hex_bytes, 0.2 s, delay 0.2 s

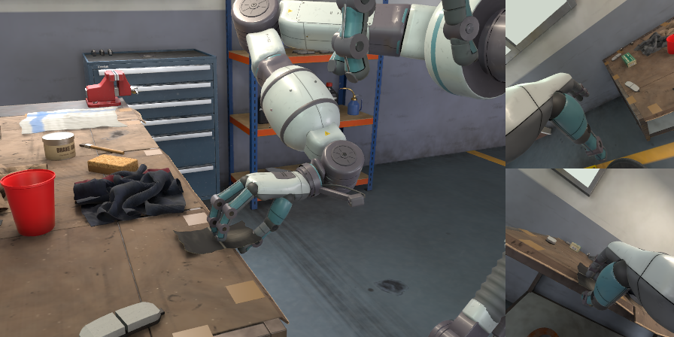R -34 412 790, -59 77 -24, -72 -63 -28, 35, tips 22 32 153, 30 86 154, 6 89 154. L 143 46 449, 0 100 0, 89 0 46, 119, tips 22 14 152, 30 -130 154, 6 -130 154. Camera 1272, 0 33 94, 100 0 0

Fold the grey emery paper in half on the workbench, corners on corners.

800800800800800800CA080380E8008007FE8007FF811806800800800800800800000800800800800800800800800800
